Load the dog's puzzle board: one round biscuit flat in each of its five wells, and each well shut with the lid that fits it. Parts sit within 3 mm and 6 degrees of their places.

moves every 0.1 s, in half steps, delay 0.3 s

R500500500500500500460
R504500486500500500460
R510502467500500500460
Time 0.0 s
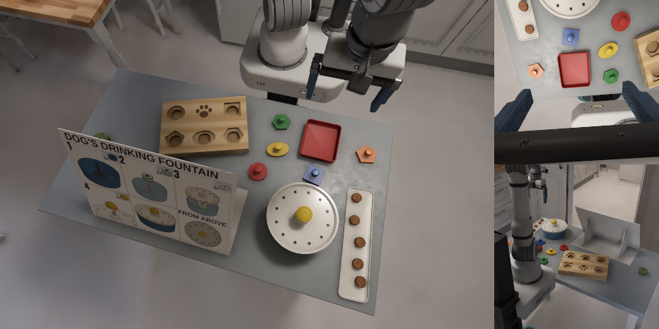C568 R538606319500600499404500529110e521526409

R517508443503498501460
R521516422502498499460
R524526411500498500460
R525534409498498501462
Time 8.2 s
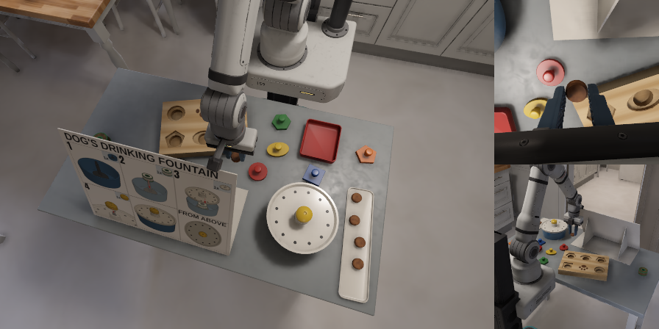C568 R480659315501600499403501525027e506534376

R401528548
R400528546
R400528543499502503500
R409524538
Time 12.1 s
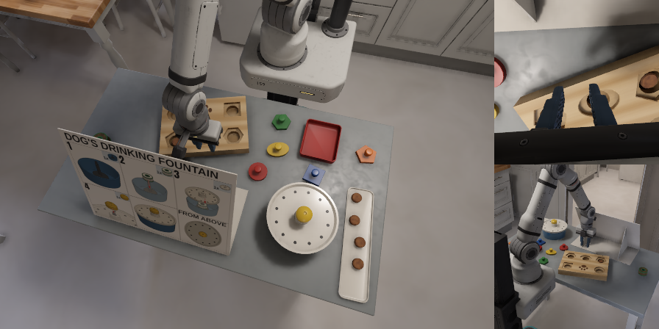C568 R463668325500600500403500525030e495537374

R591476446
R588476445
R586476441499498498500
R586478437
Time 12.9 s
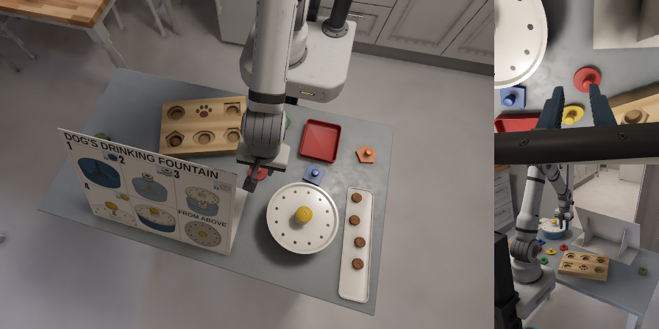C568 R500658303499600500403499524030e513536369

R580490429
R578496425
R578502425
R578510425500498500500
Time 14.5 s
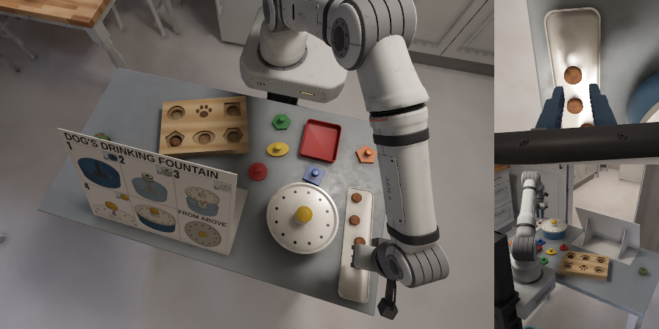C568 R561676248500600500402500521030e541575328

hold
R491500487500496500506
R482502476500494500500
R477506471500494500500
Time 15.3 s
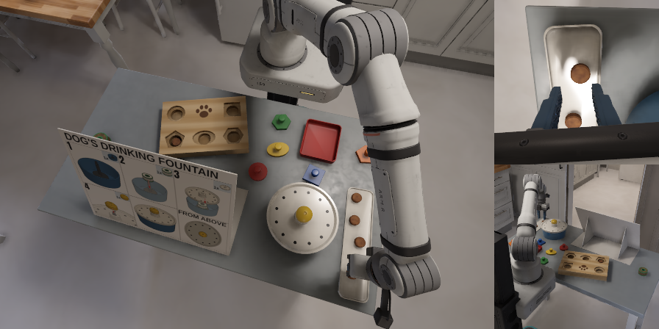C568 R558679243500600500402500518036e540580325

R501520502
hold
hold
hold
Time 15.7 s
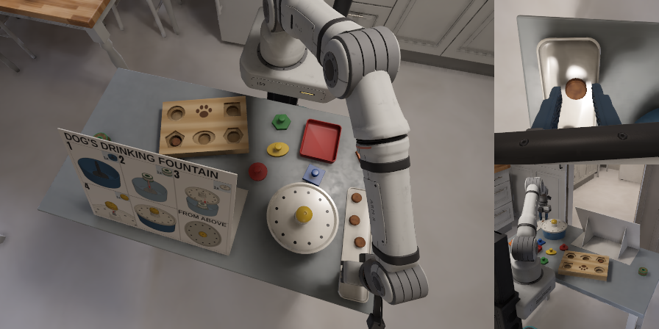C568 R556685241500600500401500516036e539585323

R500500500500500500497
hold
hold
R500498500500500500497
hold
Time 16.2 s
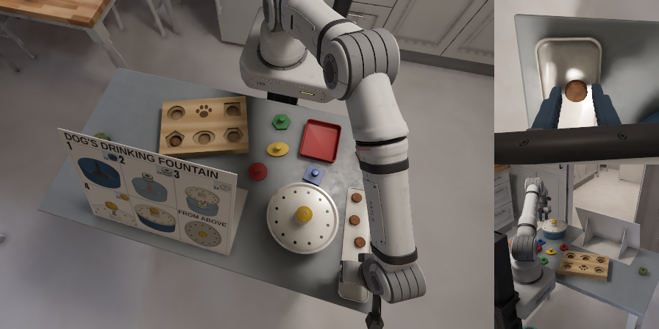C568 R556686241500600500401500516036e539586323

R500500500500500500497
hold
R500500500500500500497
hold
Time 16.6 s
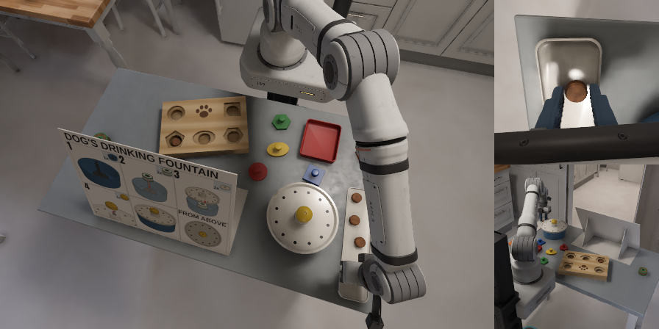C568 R556686241500600500401500516031e539586322

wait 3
R501476502
R499452503
R494436510
R486434519
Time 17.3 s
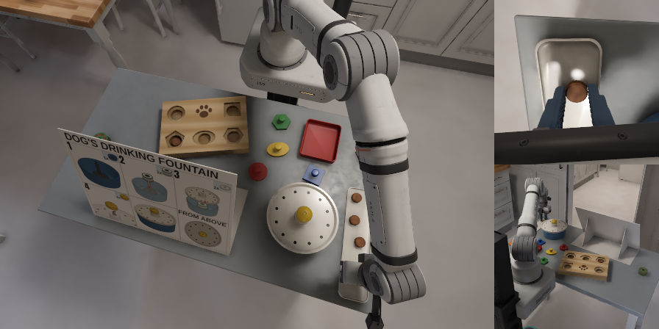C568 R556686241500600500401500516027e539586322

R472428536
R458426553
R448428563
R443436566
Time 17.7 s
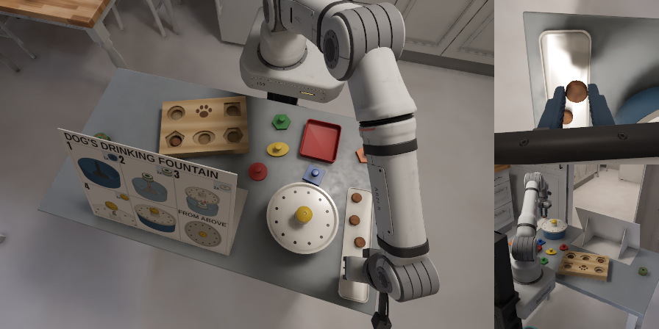C568 R554672244500600500401500516027e538578326

R440446569
R437454573
R435464577
R433472578
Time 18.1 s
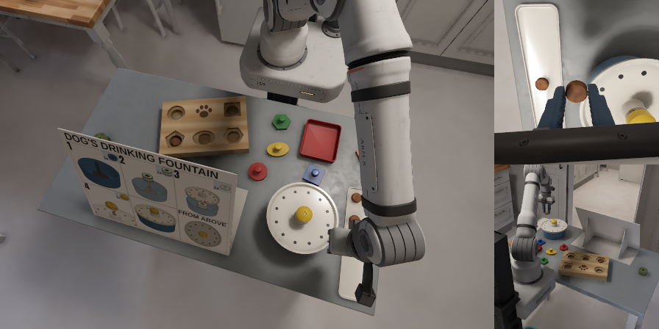C568 R543658257500600500401500516027e532560338

R431484579
R430494580
R427504579
R426510577
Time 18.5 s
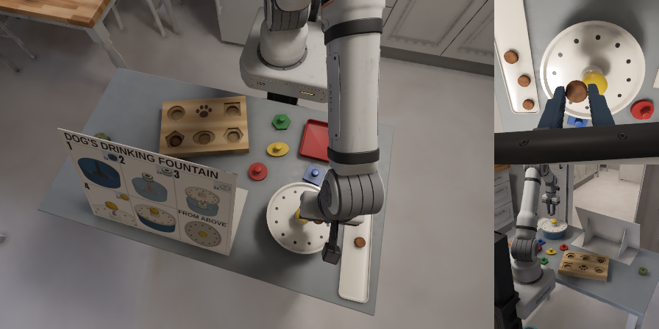C568 R529651273500600500401500516027e525546352

R427516574
R427520574500500500500
R428524572
R427528570
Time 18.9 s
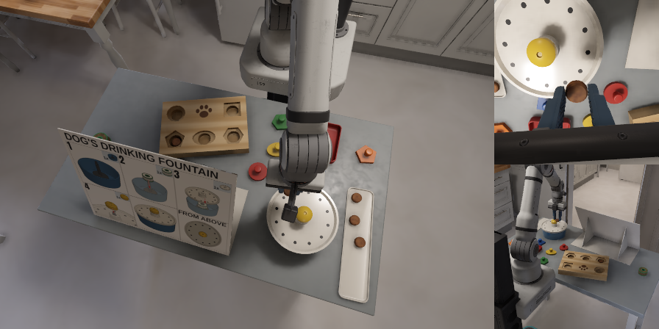C568 R513652290500600500401500516027e518538364

R425530566
R423530567
R422530566
R424530565
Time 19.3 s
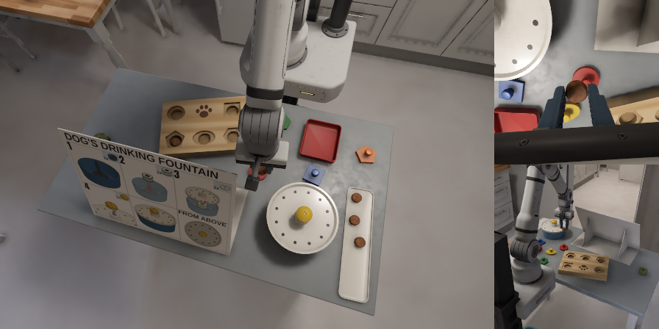C568 R497658305501600499401501516027e512535372

R423530563
R421530564
R419530565
R422528561
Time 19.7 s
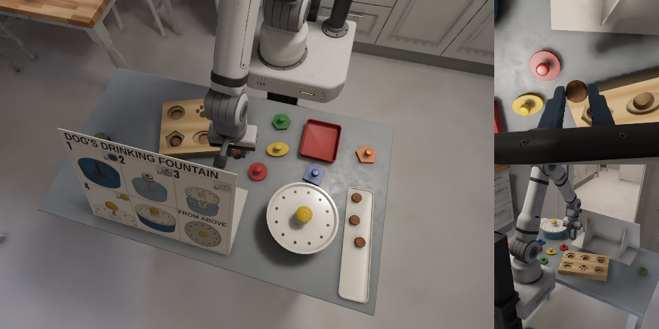C568 R481664320501600500401501516027e505534375

R430526555
R439522547
R456518536
R470514524
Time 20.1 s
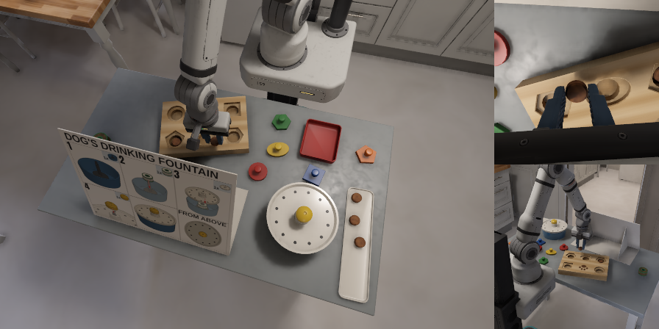C568 R464671333500600500401501516027e496535377

R485508510
R495502503
hold
hold
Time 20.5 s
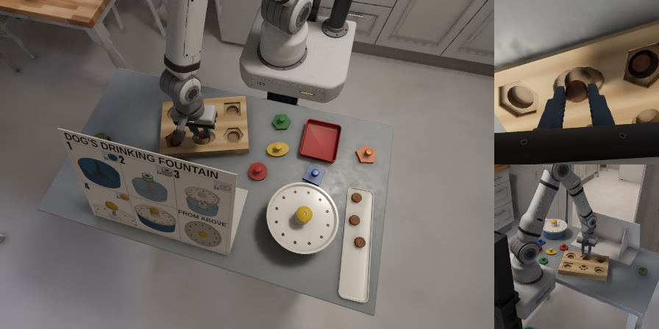C568 R455674340500600500401500516027e490537378

R500508500
R501518497
R502526499
R500530500
R500524500
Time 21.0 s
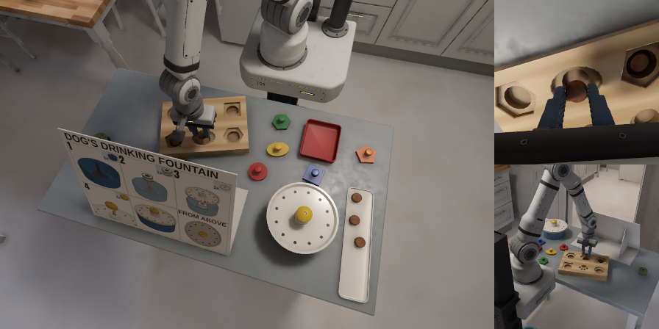C568 R455675340500600500401500516027e489538377

R500516500
R500508500
hold
hold
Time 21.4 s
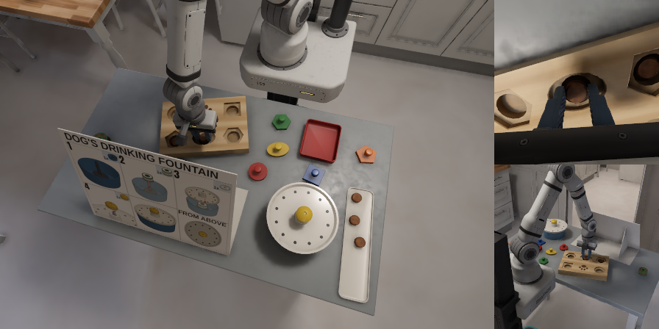C568 R455681340500600500401500516027e486540374

R500500500500500500503
hold
hold
hold
R500496500
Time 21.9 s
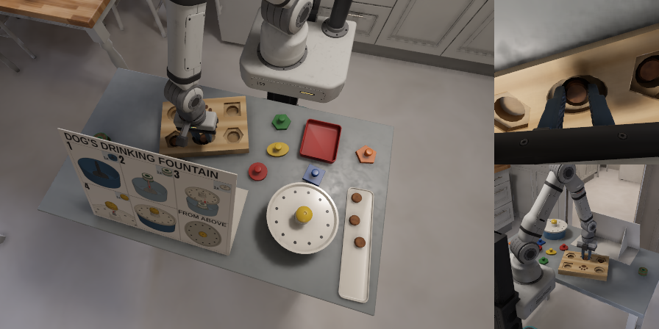C568 R455682340500600500401500516027e485541373

R500480500
R496464500
R479466500
R459476500
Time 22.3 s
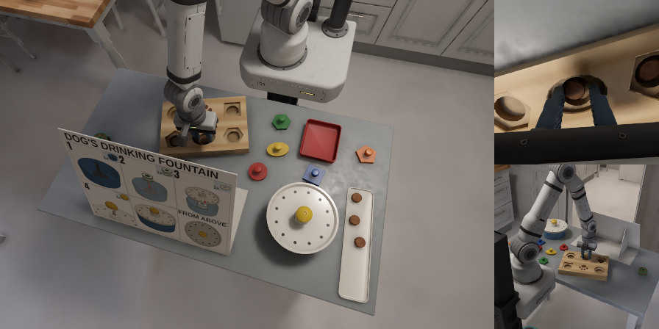C568 R455681340500600500401500516030e485541373

R439488497
R427496496
R430500497
R439504497
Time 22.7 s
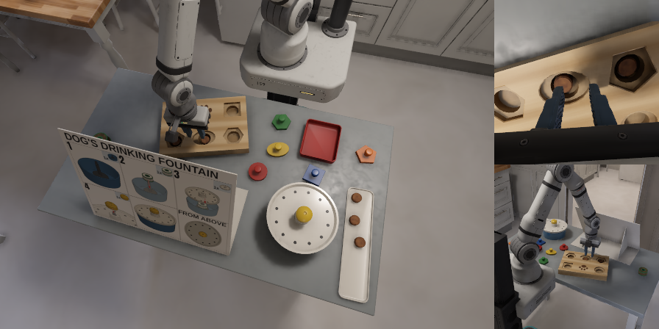C568 R451675340500600500401500516030e487539377

R456504499500500500500
R470504498
R484504500
hold
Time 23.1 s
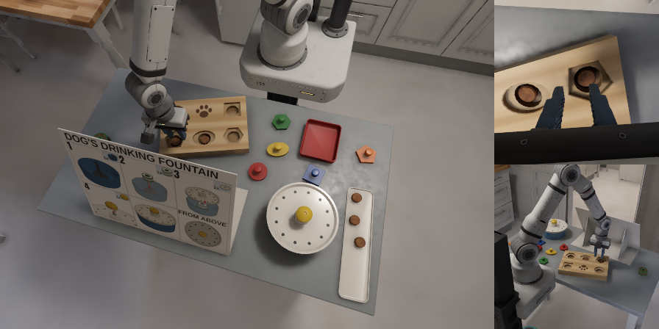C568 R435675339500600500401500516030e479542376

hold
hold
R502510499500500500470
R504520498
R502526499
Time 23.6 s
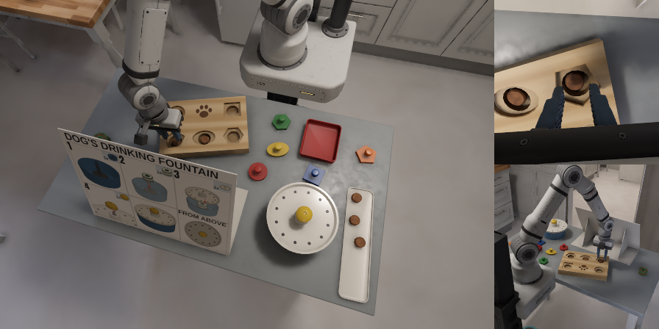C568 R432676339500600500401500516030e476544376

R500526500
R500520500
R500514500
hold
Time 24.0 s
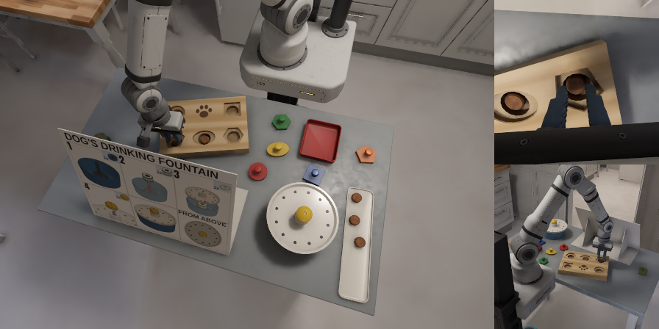C568 R432679339500600500401500516017e475545374

hold
R499502503
hold
R497502504
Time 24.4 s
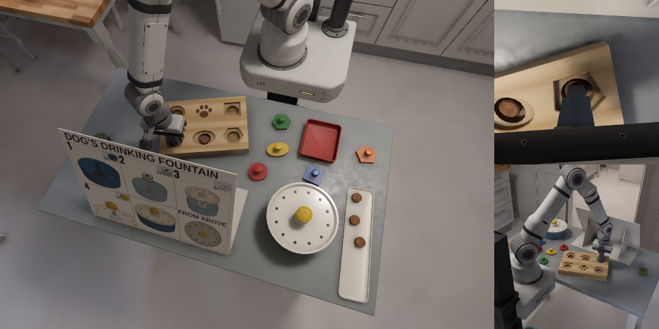C568 R432682339500600500401500516000e473547373

R497502504
hold
hold
hold
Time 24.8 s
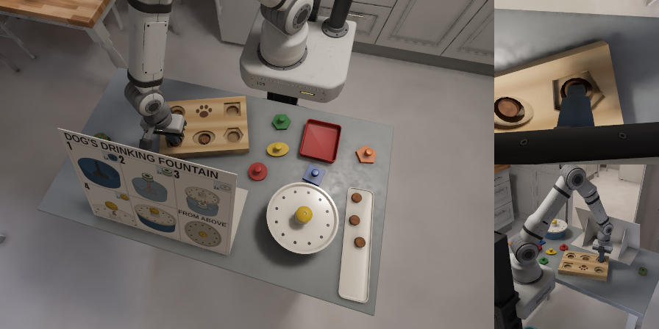C568 R432682339500600500401500516000e473547373

R498480501500500500536
R504462500
R530464493500504500500
R560482485500508500500
R585492476500510500500
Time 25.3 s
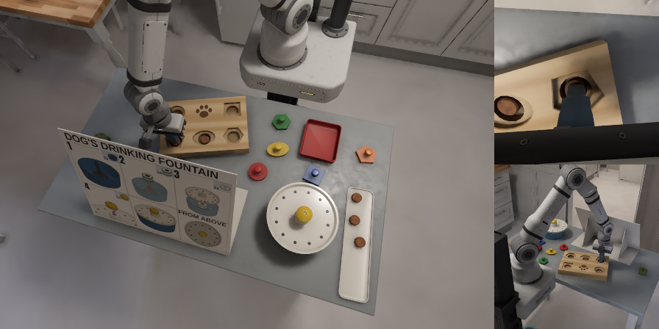C568 R432681339500600500401500516000e474546374

R601496472500512500500
R606498469500514500500
R606498469502514499500
R606498469502514499500
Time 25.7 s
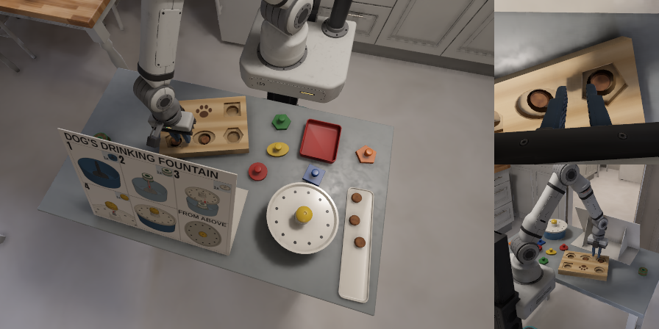C568 R443676336500600500402500521027e482541375

R606498469500512500500
R606498469499512498500
R606496469499514498500
R606496469499514498500
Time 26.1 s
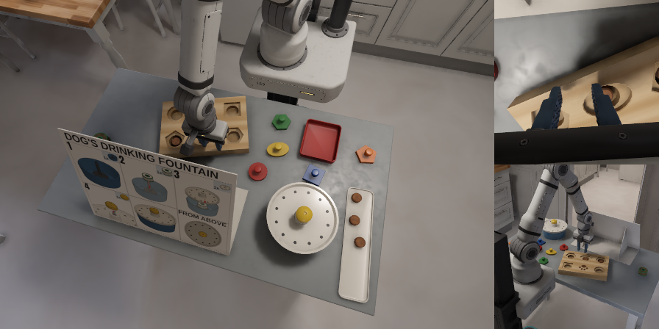C568 R466676330500600501405499531036e494538372

R608496468499512498500
R605498467499512498500
R605498467500514500500
R606496465500514500500
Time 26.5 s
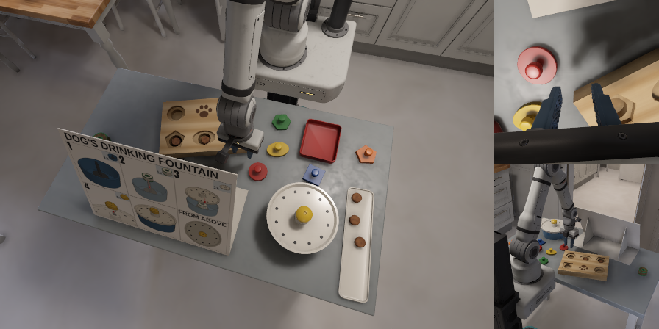C568 R489675323499600500408499540036e505537369

R606496465499512498500
R604496461499512498500
R603496455499514498500
R601498451499514498500
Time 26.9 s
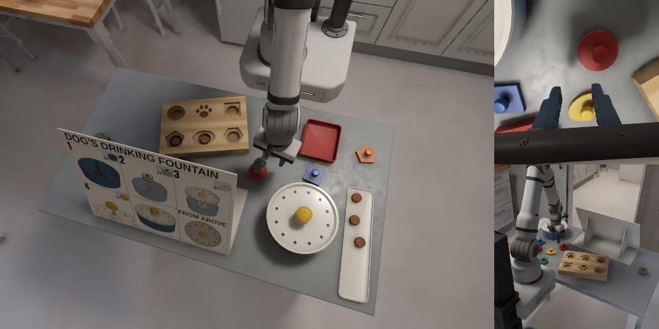C568 R512674316499600500413499549036e517537366

R597500444499512498500
R592500436500512500500
R586500428500514500500
R579504420499514498500
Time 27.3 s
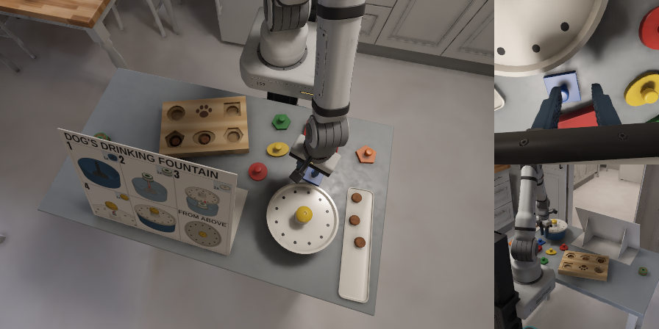C568 R534674307499600500418500557036e527540362

R571506418499512498500
R557512421499512498500
R544514430499510498500
R528516448499506498500
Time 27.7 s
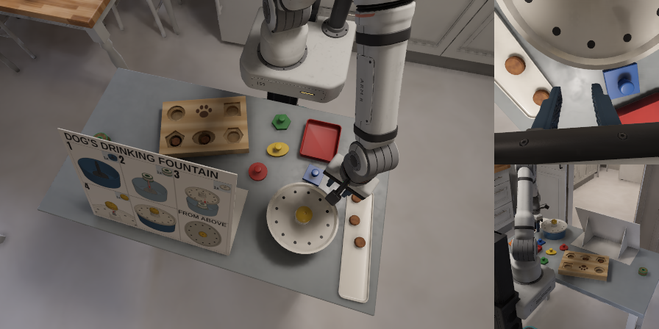C568 R553674292499600500424499565036e536547353

R515516465499504498500
R507510483
R502504495
hold
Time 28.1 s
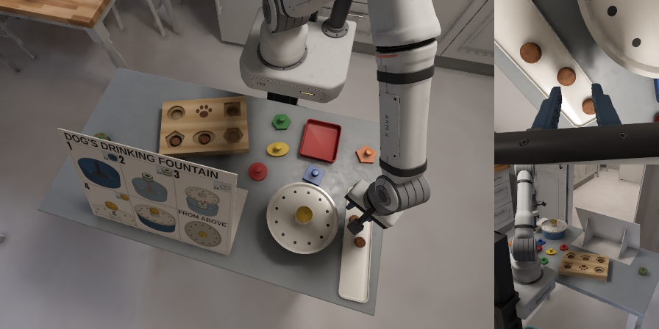C568 R563677277500600500429500570036e542556344

hold
R499508498
R501518497
R502526499
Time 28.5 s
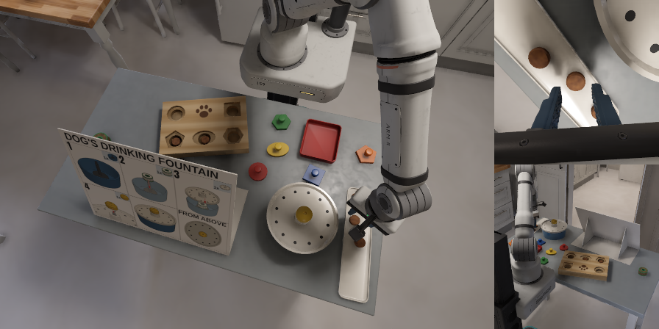C568 R564678275500600500429500571036e542558342

R503530501
R500526500
R500518500
hold
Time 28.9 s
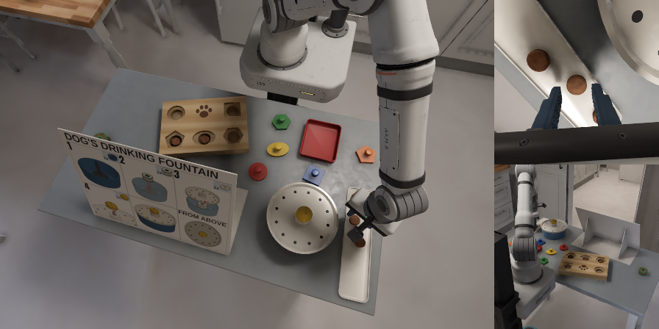C568 R564682275500600500429500571036e543560341

R500502500
hold
hold
R500498500500500500497
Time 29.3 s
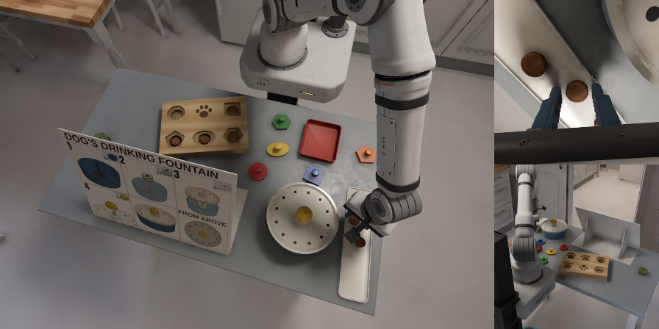C568 R564686275500600500429500571036e544562339

R500498500500500500496
hold
R500500500500500500497
hold
R501500502500500500497
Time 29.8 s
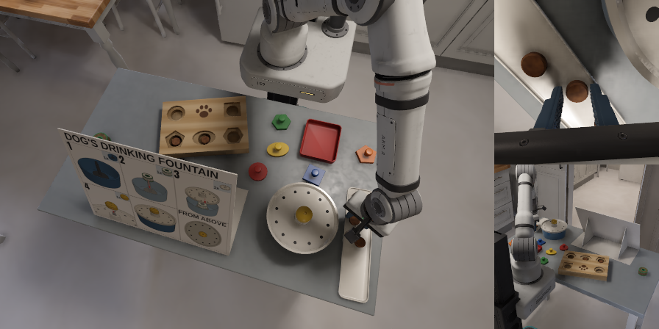C568 R564686275500600500429500571032e544562339

hold
hold
hold
hold
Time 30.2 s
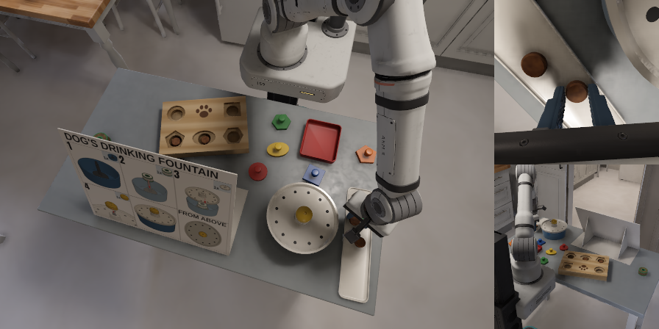C568 R564686275500600500429500571027e544562339

R500476500
R497454504
R490444519
R479450541500498500500
R464462563500496500500
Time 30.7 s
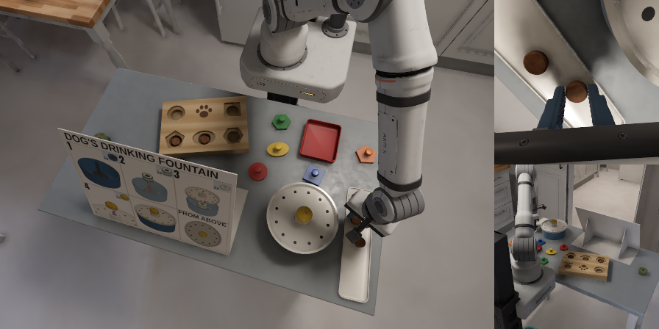C568 R564683275500600500429500571027e543561340

R448474581501494502500
R438486586501494502500
R432496583500494500500
R426502577500494500500
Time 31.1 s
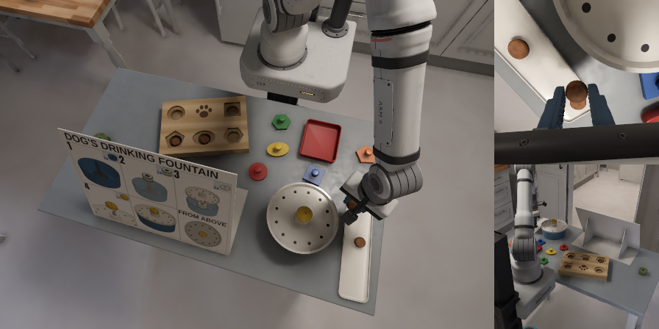C568 R558673285500600500428500569027e540551348

R421502573503494501500
R416502567503494501500
R413502561500494500500
R410502556500494500500
